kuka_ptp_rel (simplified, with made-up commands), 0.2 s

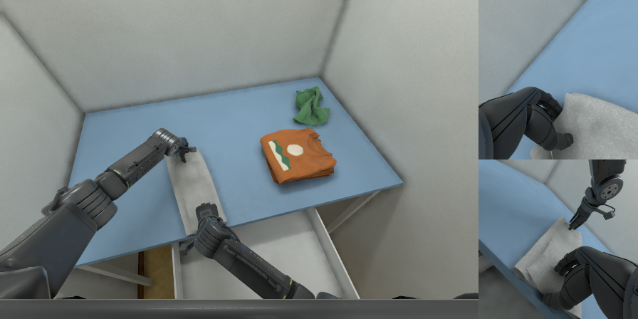R joints 1 -2 -55 92 -26 -61 42, 362 112 814, 7 3 -100, 94 33 8, 40, tips 12 13 105, 17 65 106, 4 66 105, -10 66 103, -23 68 92. L joints 45 23 -58 52 32 -44 35, 632 218 814, -7 0 -100, -100 -4 7, 40, tips 13 -13 104, 18 -65 105, 4 -66 105, -10 -67 103, -23 -68 92. Torso joints 839. Base. Head 0 54. Camera 124 1 1499, 58 0 -81, 0 -100 0

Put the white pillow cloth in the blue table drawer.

R: GRIP(33.4)
R: SET_thumb({thumb_x -0.2, thumb_y 6.1, thumb_z -0.2})
R: SET_index({index_x 0.0, index_y -5.7, index_z 0.8})
R: SET_middle({middle_x 0.0, middle_y -4.8, middle_z 0.1})
R: SET_ring({ring_x 0.0, ring_y -4.6, ring_z 0.0})
R: SET_little({little_x 0.1, little_y -5.7, little_z 0.0})
L: PTP_REL {A1 -0.05, A2 0.21, A3 0.03, A4 0.42, A5 -0.02, A6 -0.22, A7 0.11}
L: GRIP(34.9)
L: SET_thumb({thumb_x -0.1, thumb_y -5.2, thumb_z 0.0})
L: SET_index({index_x -0.8, index_y 6.1, index_z 0.2})
L: SET_middle({middle_x -0.3, middle_y 4.8, middle_z -0.5})
L: SET_ring({ring_x 0.0, ring_y 4.8, ring_z 0.0})
L: SET_little({little_x 0.0, little_y 4.2, little_z 0.0})
